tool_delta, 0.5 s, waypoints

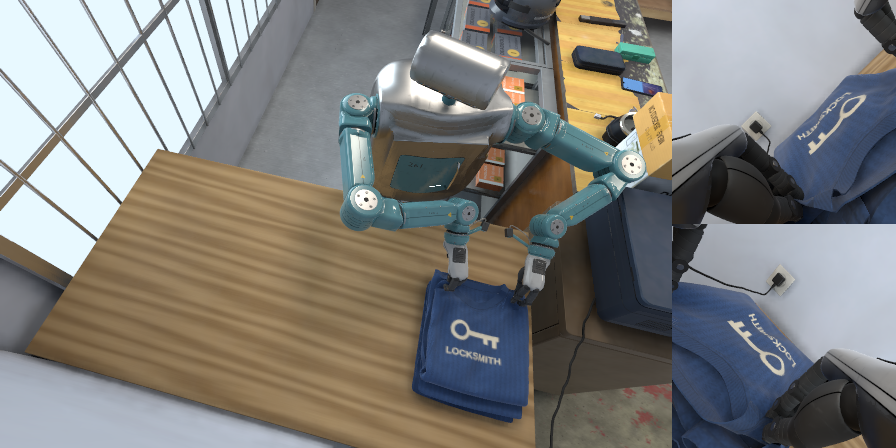R 368 955 344, -2 98 -21, -8 -21 -97, 0, tips 16 39 126, 22 52 126, 5 52 126. L 554 955 301, -11 91 -39, 25 41 88, 0, tips 13 -39 125, 22 -49 125, 4 -49 126. Base. Camera 1045, 4 87 49, 100 -4 0

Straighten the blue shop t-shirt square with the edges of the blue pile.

R501476476490501500500t505543475i496471484m500484491 L502520470491500500500t507458477i495527485m502515491 B500500500
